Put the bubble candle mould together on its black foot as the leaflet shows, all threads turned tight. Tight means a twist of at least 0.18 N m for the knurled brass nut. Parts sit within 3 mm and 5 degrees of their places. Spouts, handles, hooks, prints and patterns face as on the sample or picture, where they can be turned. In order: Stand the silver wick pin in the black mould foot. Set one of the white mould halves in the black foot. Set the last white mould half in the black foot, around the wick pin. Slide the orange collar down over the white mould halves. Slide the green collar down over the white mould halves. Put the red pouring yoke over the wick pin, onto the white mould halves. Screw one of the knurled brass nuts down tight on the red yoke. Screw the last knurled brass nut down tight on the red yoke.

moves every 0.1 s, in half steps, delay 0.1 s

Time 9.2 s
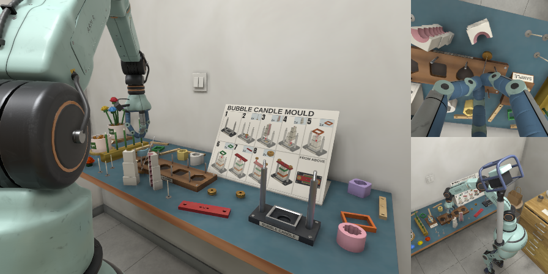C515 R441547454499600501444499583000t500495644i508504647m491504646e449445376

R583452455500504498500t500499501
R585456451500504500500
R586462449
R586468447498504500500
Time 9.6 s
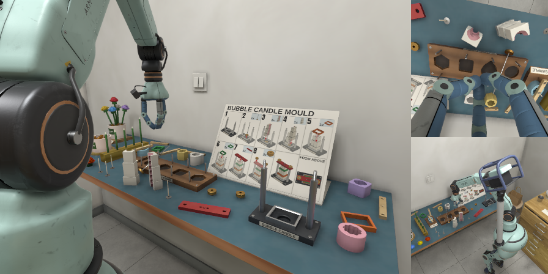C515 R460538444499600501447498585001t500495645i509504647m491504647e456437365

R587474443
R585480441500504498500
R587482439500504498500
R585484439
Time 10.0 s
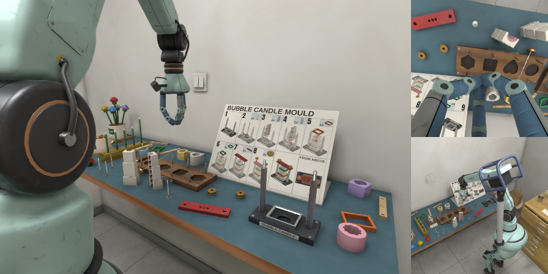C515 R477533433499600502449498586001t500495645i509504647m491504647e460432357

R585486437498504498500
R585488435
R584488433498504500500
R585486435500504500500
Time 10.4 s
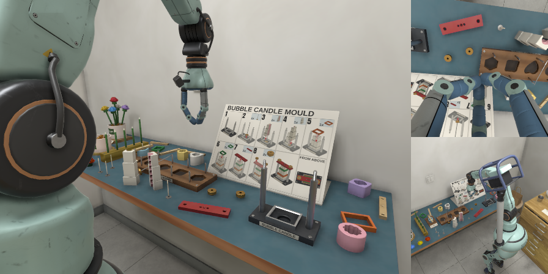C515 R498530417499600501451498587001t500495645i509504647m491504647e464428346

R583484435
R583478437498504498500
R585476437498504498500
R585474439500504498500
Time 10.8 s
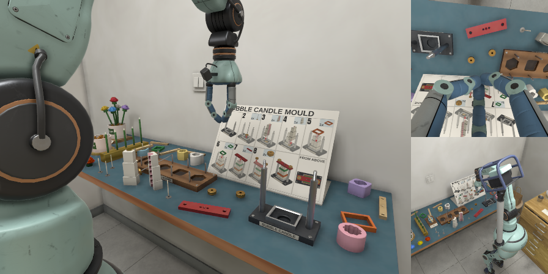C515 R514526404499600501453498589001t500495645i509504647m491504647e465427342

R583476439
R581484441498504500500
R582498443498504500500
R574522450
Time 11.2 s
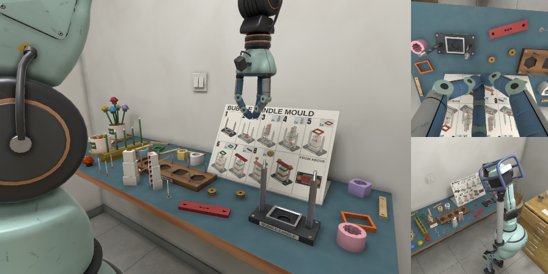C515 R532522391499600501456498590001t500495645i509504647m491504647e469427339

R563544458500502498500
R548570466500504498500
R537588475
R526600483498504498500
